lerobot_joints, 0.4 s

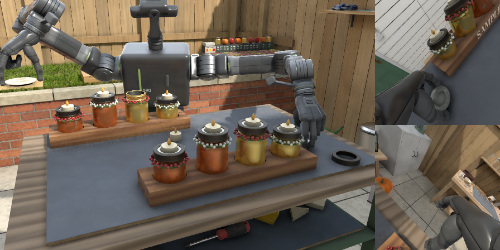R joints 156 46 -121 91 86 -101 87, 538 -357 1078, 1 -1 -100, 55 -83 2, 84, tips 15 -3 124, 24 97 125, 6 97 125, -10 40 66, -22 39 60. L joints 129 76 -112 90 85 -58 18, 567 478 888, 2 0 -100, -100 -4 -2, 60, tips 15 -7 124, 24 -81 126, 7 -83 125, -10 -41 66, -21 -39 59. Torso joints 153. Base. Camera 1468 107 1290, -93 2 -36, 2 100 0
{"right_j1.pos": 155.7, "right_j2.pos": 45.7, "right_j3.pos": -121.3, "right_j4.pos": 90.9, "right_j5.pos": 86.4, "right_j6.pos": -100.7, "right_j7.pos": 87.4, "right_grip.pos": 88, "right_thumb_x.pos": 15.1, "right_thumb_y.pos": -2.7, "right_thumb_z.pos": 124.2, "right_index_x.pos": 24.0, "right_index_y.pos": 96.9, "right_index_z.pos": 125.1, "right_middle_x.pos": 5.8, "right_middle_y.pos": 96.6, "right_middle_z.pos": 125.1, "right_ring_x.pos": -10.2, "right_ring_y.pos": 40.0, "right_ring_z.pos": 65.8, "right_little_x.pos": -21.7, "right_little_y.pos": 38.9, "right_little_z.pos": 59.6, "left_j1.pos": 129.0, "left_j2.pos": 76.1, "left_j3.pos": -111.7, "left_j4.pos": 90.0, "left_j5.pos": 85.3, "left_j6.pos": -58.0, "left_j7.pos": 18.0, "left_grip.pos": 62, "left_thumb_x.pos": 15.2, "left_thumb_y.pos": -6.8, "left_thumb_z.pos": 124.4, "left_index_x.pos": 23.6, "left_index_y.pos": -81.0, "left_index_z.pos": 125.5, "left_middle_x.pos": 6.8, "left_middle_y.pos": -82.6, "left_middle_z.pos": 125.3, "left_ring_x.pos": -9.6, "left_ring_y.pos": -40.7, "left_ring_z.pos": 66.0, "left_little_x.pos": -21.2, "left_little_y.pos": -39.0, "left_little_z.pos": 59.2, "t1.pos": 153.0, "forward.pos": 0.0, "left.pos": 0.0, "turn_left.pos": 0.0}

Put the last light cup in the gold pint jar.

{"right_j1.pos": 155.7, "right_j2.pos": 45.7, "right_j3.pos": -121.3, "right_j4.pos": 90.9, "right_j5.pos": 86.4, "right_j6.pos": -100.7, "right_j7.pos": 87.4, "right_grip.pos": 88, "right_thumb_x.pos": 15.0, "right_thumb_y.pos": -3.5, "right_thumb_z.pos": 124.2, "right_index_x.pos": 24.0, "right_index_y.pos": 97.0, "right_index_z.pos": 125.0, "right_middle_x.pos": 5.8, "right_middle_y.pos": 96.4, "right_middle_z.pos": 125.1, "right_ring_x.pos": -10.3, "right_ring_y.pos": 40.0, "right_ring_z.pos": 66.1, "right_little_x.pos": -21.4, "right_little_y.pos": 38.8, "right_little_z.pos": 59.7, "left_j1.pos": 129.7, "left_j2.pos": 75.9, "left_j3.pos": -111.1, "left_j4.pos": 89.6, "left_j5.pos": 85.7, "left_j6.pos": -59.2, "left_j7.pos": 17.5, "left_grip.pos": 46, "left_thumb_x.pos": 15.2, "left_thumb_y.pos": -13.4, "left_thumb_z.pos": 124.4, "left_index_x.pos": 24.0, "left_index_y.pos": -80.3, "left_index_z.pos": 125.5, "left_middle_x.pos": 5.8, "left_middle_y.pos": -80.3, "left_middle_z.pos": 125.3, "left_ring_x.pos": -9.6, "left_ring_y.pos": -40.7, "left_ring_z.pos": 61.4, "left_little_x.pos": -21.2, "left_little_y.pos": -39.0, "left_little_z.pos": 56.0, "t1.pos": 153.0, "forward.pos": 0.1, "left.pos": -0.2, "turn_left.pos": 0.0}
